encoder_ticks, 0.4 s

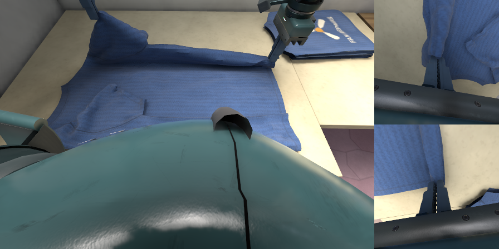R joints 106 28 -112 77 -73 81 -57, 547 -165 840, 0 -1 -100, 98 20 -1, 4. L joints 121 58 -108 92 -74 98 -46, 467 338 949, 0 0 -100, -98 -19 0, 2. Torso joints 246. Base. Head 12 62. Camera 92 13 1155, 46 10 -88, 21 -98 0
3257,2366,777,2923,1218,2967,1399,4,3425,2708,819,3095,1210,3164,1520,2,246,0,0,2048,2184,2754

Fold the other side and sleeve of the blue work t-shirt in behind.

3261,2376,776,2942,1217,2967,1408,7,3434,2732,824,3138,1214,3172,1542,0,246,0,0,2048,2183,2752
